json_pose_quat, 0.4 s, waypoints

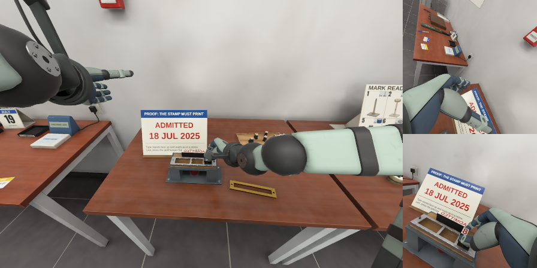R 457 -59 129, 22 50 -84, 97 -18 14, 4, tips 13 29 104, 13 52 105, 5 38 52, -9 36 47. L 478 160 381, 86 -46 -22, -34 -84 42, 81, tips 13 10 103, 18 -89 104, 3 -89 105, -11 -90 102. Base. Camera 139 -8 476, 79 -8 -61, -10 -100 0
{"right": {"position": [0.457, -0.059, 0.129], "rotation": [0.126, -0.725, -0.626, -0.257], "gripper": 0.004, "thumb": [0.013, 0.029, 0.104], "index": [0.013, 0.052, 0.105], "middle": [0.005, 0.038, 0.052], "ring": [-0.009, 0.036, 0.047]}, "left": {"position": [0.478, 0.160, 0.381], "rotation": [0.284, 0.779, -0.016, 0.558], "gripper": 0.081, "thumb": [0.013, 0.010, 0.103], "index": [0.018, -0.089, 0.104], "middle": [0.003, -0.089, 0.105], "ring": [-0.011, -0.090, 0.102]}, "base": [0.000, 0.000, 0.000]}

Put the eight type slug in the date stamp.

{"right": {"position": [0.457, -0.062, 0.120], "rotation": [0.121, -0.724, -0.627, -0.262], "gripper": 0.000, "thumb": [0.014, 0.041, 0.101], "index": [0.015, 0.040, 0.101]}, "left": {"position": [0.477, 0.160, 0.381]}}
